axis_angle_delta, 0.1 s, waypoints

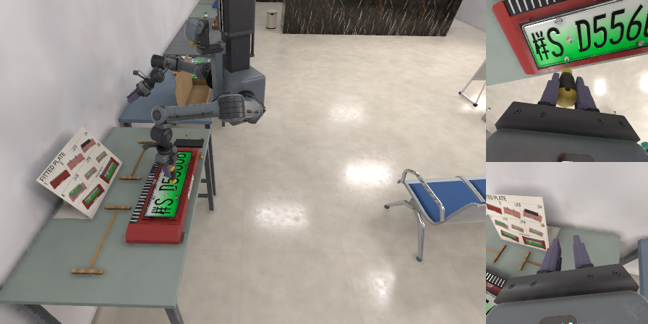R 514 -342 326, 84 -10 -53, -11 -99 0, 26. L 483 282 249, -1 0 -100, -79 -61 1, 31. Base. Camera 638 1234 1100, -37 -66 -66, -88 48 1

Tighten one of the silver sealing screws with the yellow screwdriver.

right position: 0.0 0.0 -0.1; rotation: -0.23 -0.82 0.53 0.2
left position: 0.1 0.0 0.1; rotation: 0.02 0.00 1.00 29.5; gripper: 2.2
base: 0.0 0.0 0.0
